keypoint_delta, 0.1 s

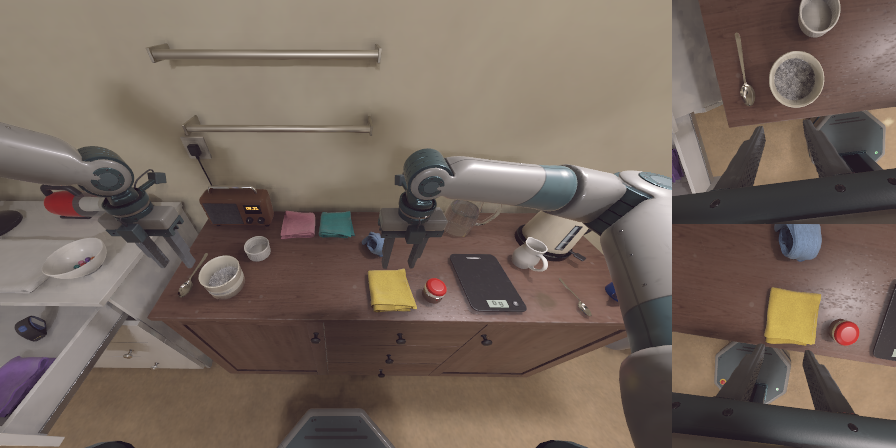R 159 470 343, 0 100 0, 100 0 1, 57. L -402 463 339, 0 100 0, 100 0 0, 56. Base. Head 0 44. Camera 789, 0 70 72, 100 0 0

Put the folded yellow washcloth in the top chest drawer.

R496517504502501500502499500 L500500500
